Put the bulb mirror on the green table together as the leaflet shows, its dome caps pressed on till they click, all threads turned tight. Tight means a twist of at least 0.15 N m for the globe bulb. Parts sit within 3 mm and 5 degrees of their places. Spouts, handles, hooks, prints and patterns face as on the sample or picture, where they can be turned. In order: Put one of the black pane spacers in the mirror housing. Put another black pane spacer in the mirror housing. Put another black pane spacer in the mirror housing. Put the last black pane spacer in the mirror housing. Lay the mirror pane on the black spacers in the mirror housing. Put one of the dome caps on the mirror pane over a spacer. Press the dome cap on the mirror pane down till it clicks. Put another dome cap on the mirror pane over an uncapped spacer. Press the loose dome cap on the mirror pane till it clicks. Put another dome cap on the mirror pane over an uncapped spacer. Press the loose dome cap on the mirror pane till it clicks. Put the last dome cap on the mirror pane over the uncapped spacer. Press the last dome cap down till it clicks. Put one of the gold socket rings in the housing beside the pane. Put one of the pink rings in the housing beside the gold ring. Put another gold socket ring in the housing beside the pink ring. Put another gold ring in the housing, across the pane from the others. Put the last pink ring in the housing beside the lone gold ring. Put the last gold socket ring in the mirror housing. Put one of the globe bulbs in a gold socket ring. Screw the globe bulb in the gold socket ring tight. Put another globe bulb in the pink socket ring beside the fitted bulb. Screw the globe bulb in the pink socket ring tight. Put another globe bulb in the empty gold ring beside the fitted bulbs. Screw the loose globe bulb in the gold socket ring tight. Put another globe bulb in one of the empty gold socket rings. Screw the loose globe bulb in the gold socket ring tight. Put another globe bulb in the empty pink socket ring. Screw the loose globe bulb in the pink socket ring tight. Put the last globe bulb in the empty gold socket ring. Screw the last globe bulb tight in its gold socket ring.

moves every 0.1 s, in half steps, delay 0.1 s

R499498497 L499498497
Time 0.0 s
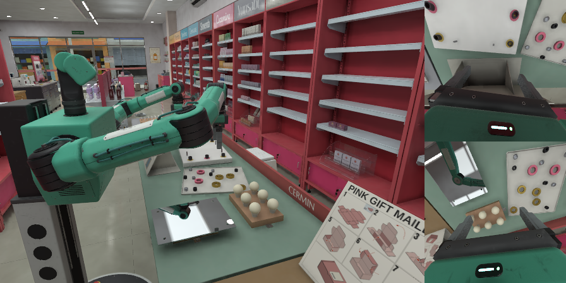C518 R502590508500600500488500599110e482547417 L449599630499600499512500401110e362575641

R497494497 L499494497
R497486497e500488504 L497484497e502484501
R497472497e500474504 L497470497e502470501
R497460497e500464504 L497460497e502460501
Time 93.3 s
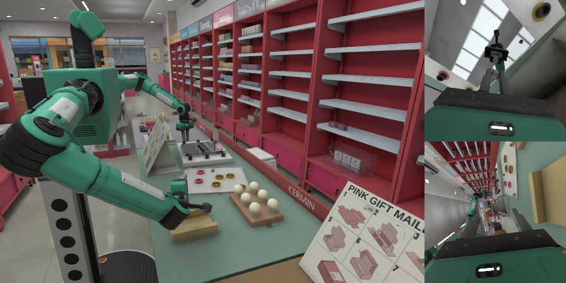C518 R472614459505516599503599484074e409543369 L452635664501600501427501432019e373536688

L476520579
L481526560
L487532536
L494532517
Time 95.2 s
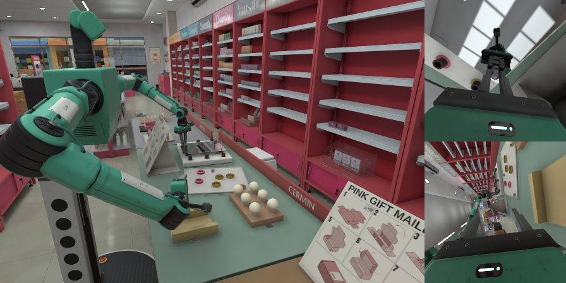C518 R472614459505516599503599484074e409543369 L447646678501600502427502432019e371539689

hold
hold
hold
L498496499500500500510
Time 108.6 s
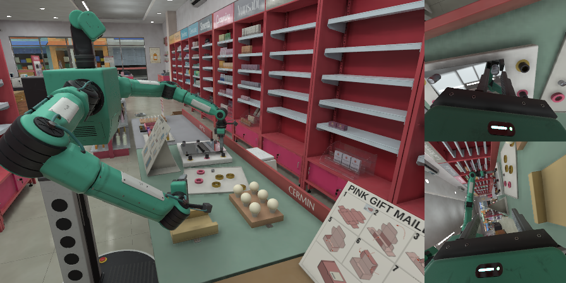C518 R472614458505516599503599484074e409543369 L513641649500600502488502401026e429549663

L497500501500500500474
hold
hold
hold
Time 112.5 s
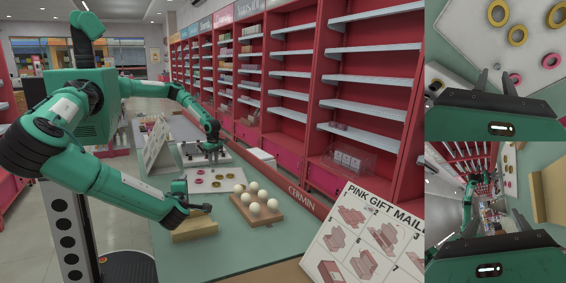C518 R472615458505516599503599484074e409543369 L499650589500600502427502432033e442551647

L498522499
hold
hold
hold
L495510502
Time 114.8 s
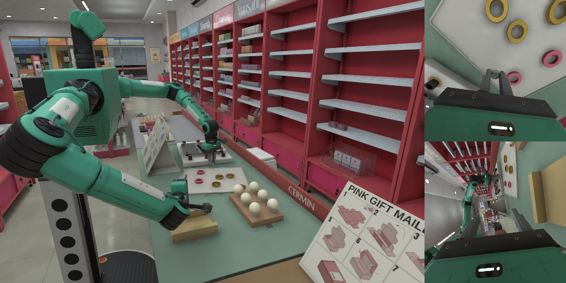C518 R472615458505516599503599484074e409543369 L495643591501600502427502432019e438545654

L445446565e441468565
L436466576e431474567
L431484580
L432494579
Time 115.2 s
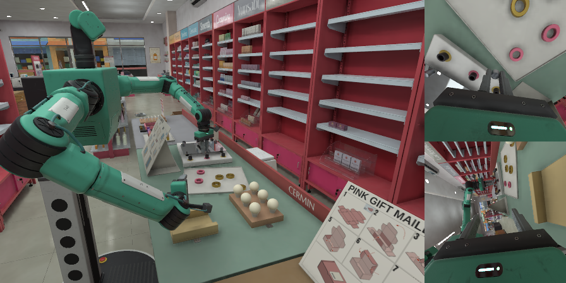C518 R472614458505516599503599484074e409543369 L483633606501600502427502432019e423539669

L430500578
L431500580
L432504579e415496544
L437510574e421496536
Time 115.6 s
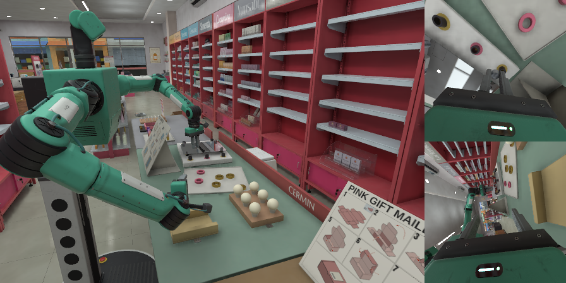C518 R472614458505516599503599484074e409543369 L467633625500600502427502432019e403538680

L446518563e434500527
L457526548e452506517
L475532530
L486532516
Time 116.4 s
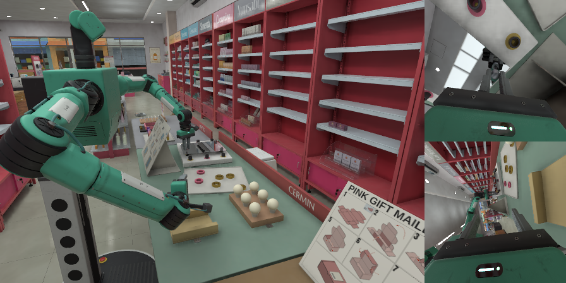C518 R472614458505516599503599484074e409543369 L457641636500600502427501432019e392540684

L498506499
L499512497
L499518497
L498520499
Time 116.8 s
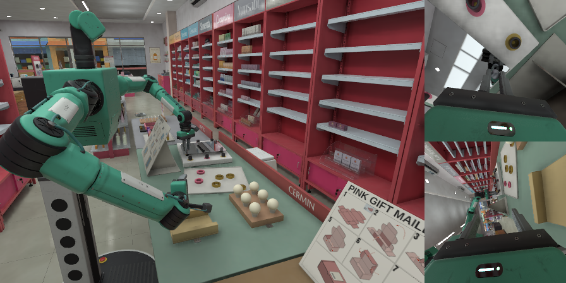C518 R472614458505516599503599484074e409543369 L457644636500600502427502432019e394541684

L496512500
L497502501
hold
hold
L497492501500500500510
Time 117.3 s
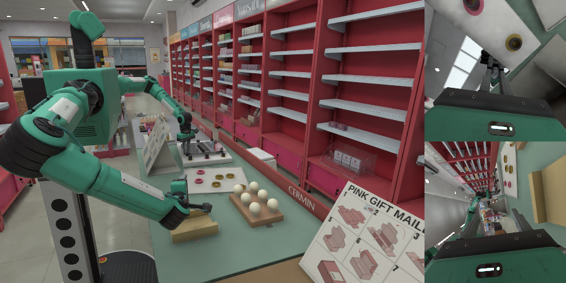C518 R472614458505516599503599484074e409543369 L457645636500600502427501432019e394542684

L497484501500500500507
L498480499
L498482499
hold
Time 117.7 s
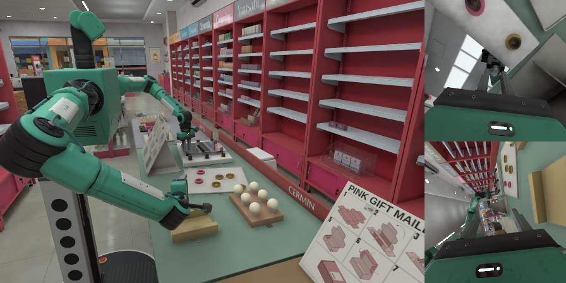C518 R472614458505516599503599484074e409543369 L457642636500600502427502432026e393541684

L497496501
L498498499500500500474
hold
hold
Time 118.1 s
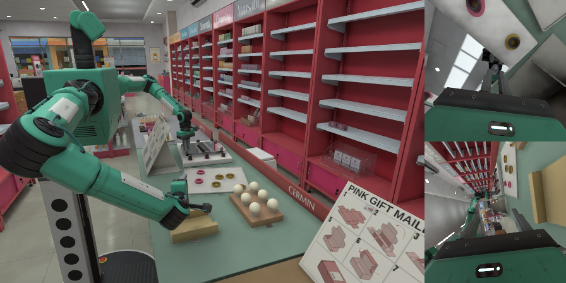C518 R472614458505516599503599484074e409543369 L457642636500600502427501432000e393541684

hold
L497500501
L499504502
L499508502
hold
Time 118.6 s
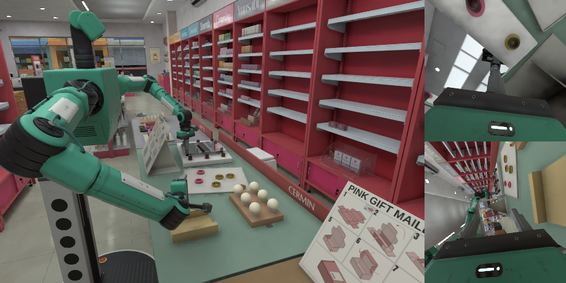C518 R472614458505516599503599484074e409543369 L457642636500600502427501432000e393541684

hold
hold
L498510499
L498518499
L497524501
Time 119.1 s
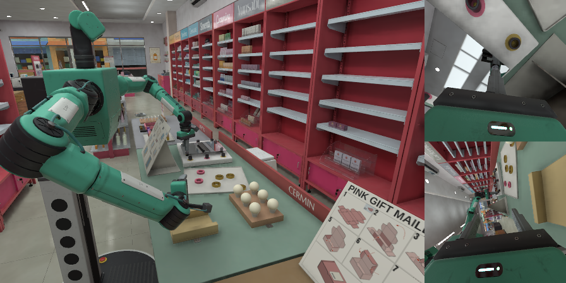C518 R472614458505516599503599484074e409543369 L457643636500600502427502432000e393541684

L497530501
Le513506495
L497530501
hold
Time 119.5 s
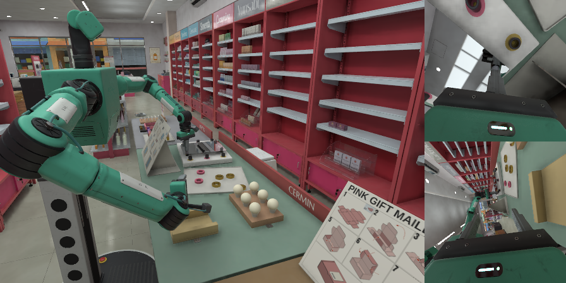C518 R471615458505516599503599484074e409543369 L457643636500600503427502432000e394541684

hold
L497514501
L497498501
L498472499
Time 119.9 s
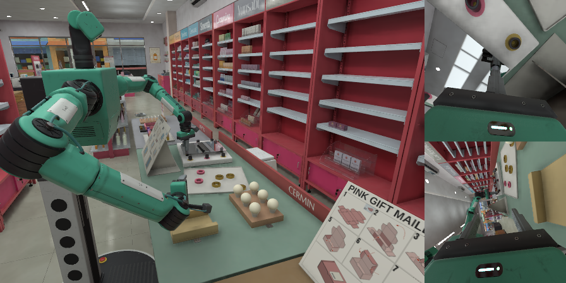C518 R472615458505516599503599484074e409543369 L457642636499600502427501432000e394541684

L504448497499500497539
L517438488
L532442480500500500540
L535458481500500500535e534482489
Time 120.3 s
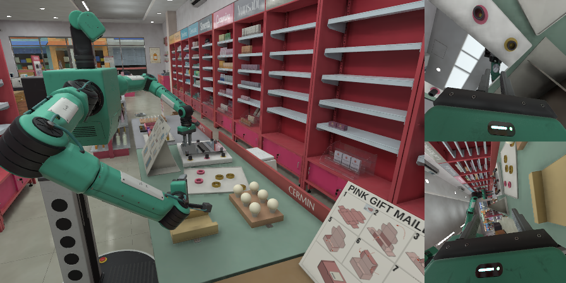C518 R472614458505516599503599484074e408543369 L461631634500600502427502432042e394538684

L528474487
L514488493
L501496498
hold
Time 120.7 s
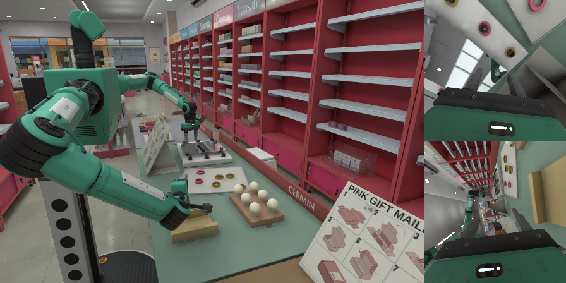C518 R472614458505516599503599484074e409543369 L465628632500600502427502432058e397536683

hold
hold
hold
L498500499
L498500499
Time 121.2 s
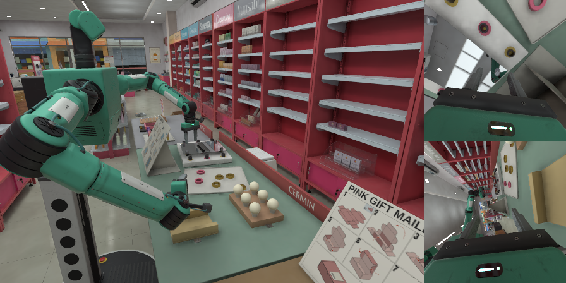C518 R472614458505516599503599484074e409543369 L465628632500600502427502432058e397536683

hold
L497500501
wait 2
B500499496
B501496482
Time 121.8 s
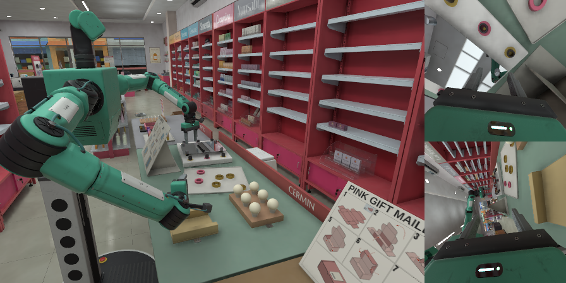C518 R472614458506516598503599484074e408543369 L465628631500600502426502432058e398536682

B503491464
B504487449
B504485442
B504485441
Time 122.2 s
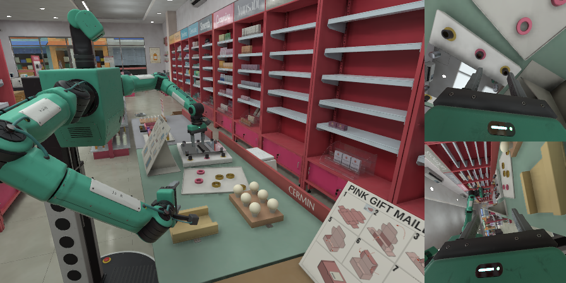C518 R464615438519516597501599483074e388543358 L482628610501600502418501443058e422536670

B504487448
B503491461
B501495479
hold
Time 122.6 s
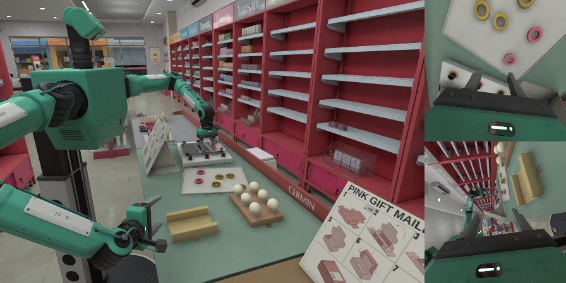C518 R454615421531516594499599484074e370543352 L493628590501600502412502453058e440536657

hold
hold
hold
L499498496
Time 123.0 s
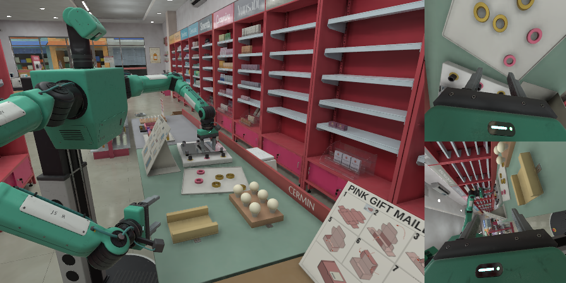C518 R454614421531516594499599483074e370543352 L493628590501600502412502453058e440536657

L501500482500496500500
L504504464500494500500
L511508439500490500500
L516510420500486500500
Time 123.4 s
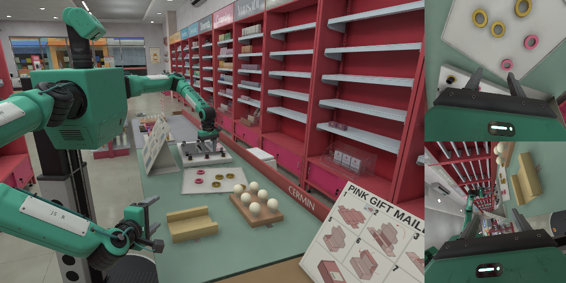C518 R454614421531516594499599483074e370543352 L494629583501600502414502449058e446537653

L519512406500484500500e571508433
L517514402500482500500e570510427
L517520405498482500500e565518422
L516530411498482500500
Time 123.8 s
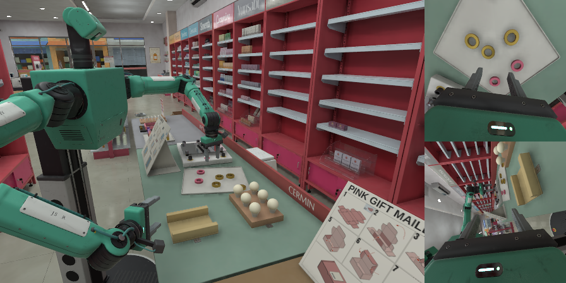C518 R454615421531516594499599483074e370543352 L499633562500600502421501438058e461540637

L513540425498484500500
L511548441498490500500
L507554459498496500500
L503560474498498500500
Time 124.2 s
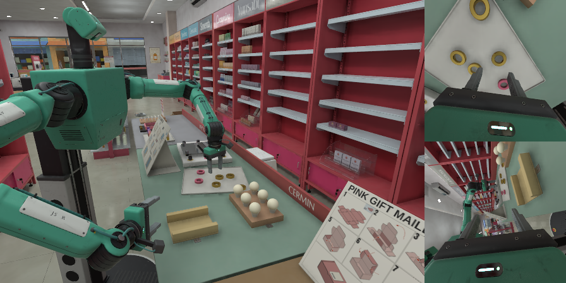C518 R454615421531516594499599483074e370543352 L501644548500600502427501432058e469548624

L500554488e508530475
L501540496498500500500e505520483
L500520500
hold
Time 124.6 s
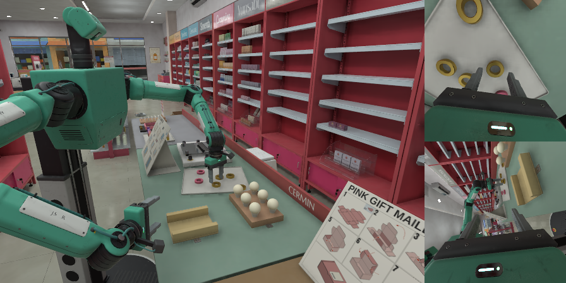C518 R454614421531516594499599483074e370543352 L502653546500600501427500432058e470552620

hold
hold
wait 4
L498508502
L500520502
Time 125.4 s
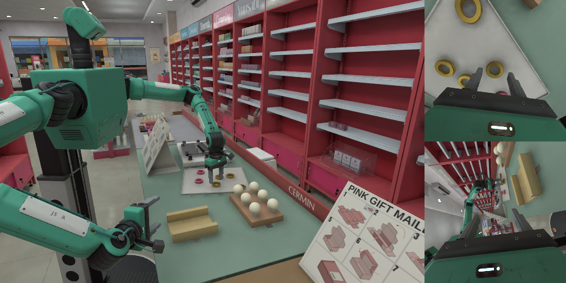C518 R454615421531516594499599483074e370543352 L502654546500600501427500432058e470553620

L500526502
L500522502
L498512502
hold
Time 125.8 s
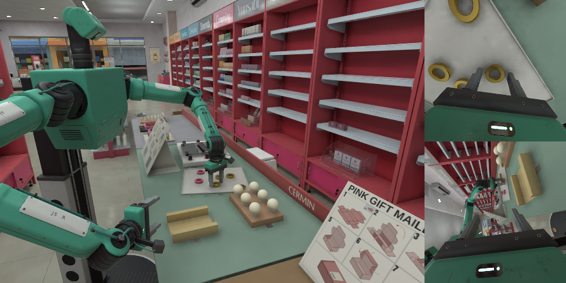C518 R454615421531516594499599483074e370543352 L502658546500600501427500432058e470556619

hold
L500498502500500500460
L500498502500500500460
L500498502500500500460
L498500502500500500490
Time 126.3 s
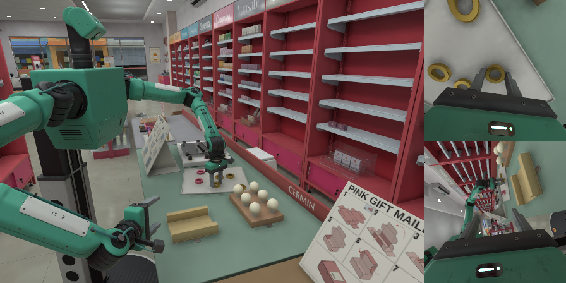C518 R454615421531516594499599483074e370543352 L502658546499600501427500432045e470556619

L498500502498500500490
L498498502498500500490
L497500504500500500500
hold
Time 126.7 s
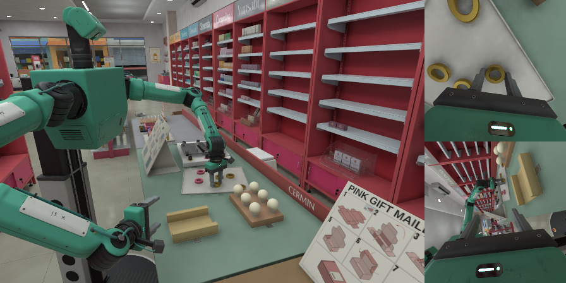C518 R454615421531516594499599483074e370543352 L502658546500600501427500432045e470556619

hold
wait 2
L500478502
L499454504
L498426514e498456520
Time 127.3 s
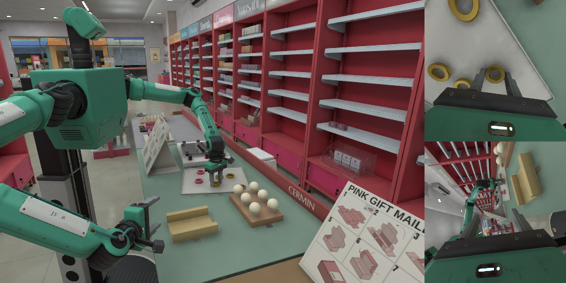C518 R454615421531516594499599483074e370543352 L502655546500600501427500432045e470554621

L497410526e492442533
L497410548
L495422572498500498500
L496448593496500497500
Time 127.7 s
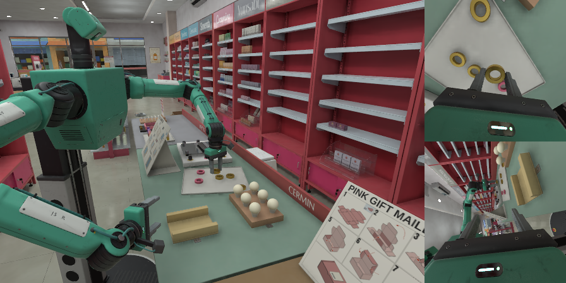C518 R454615421531516594499599483074e370543352 L502637553500600500427500432045e464542632

L496470605496500497500
L495488609496500497500e436486574
L497496609497500495500e433492567
L497500609496500497500e430494565
